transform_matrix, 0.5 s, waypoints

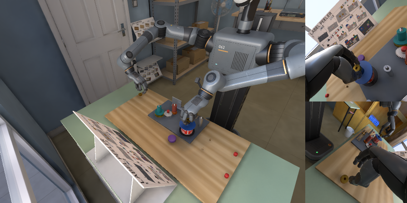R 516 -388 73, 0 1 -100, -12 99 1, 38, tips 17 19 124, 26 74 124, 6 74 124, -13 40 67. L 569 23 111, 5 -2 -100, -98 21 -5, 17, tips 17 -30 123, 25 -65 124, 6 -63 124, -14 -43 56. Base. Camera 1032 288 662, -52 -57 -64, -70 71 -6
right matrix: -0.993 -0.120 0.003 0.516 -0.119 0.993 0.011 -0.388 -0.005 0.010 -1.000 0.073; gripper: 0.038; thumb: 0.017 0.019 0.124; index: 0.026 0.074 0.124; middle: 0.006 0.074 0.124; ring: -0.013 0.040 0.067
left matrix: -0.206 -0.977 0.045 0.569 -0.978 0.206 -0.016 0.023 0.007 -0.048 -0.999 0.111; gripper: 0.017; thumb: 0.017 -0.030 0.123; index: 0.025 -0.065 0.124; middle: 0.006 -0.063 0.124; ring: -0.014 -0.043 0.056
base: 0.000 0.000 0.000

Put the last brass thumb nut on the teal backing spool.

right matrix: -0.990 -0.142 0.006 0.512 -0.142 0.990 0.004 -0.411 -0.007 0.003 -1.000 0.058; gripper: 0.039; thumb: 0.016 0.019 0.123; index: 0.026 0.075 0.124; middle: 0.006 0.075 0.124
left matrix: -0.206 -0.978 0.043 0.568 -0.979 0.205 -0.016 0.024 0.007 -0.046 -0.999 0.110; gripper: 0.003; thumb: 0.019 -0.050 0.116; index: 0.024 -0.054 0.121; middle: 0.006 -0.052 0.120; ring: -0.013 -0.042 0.057
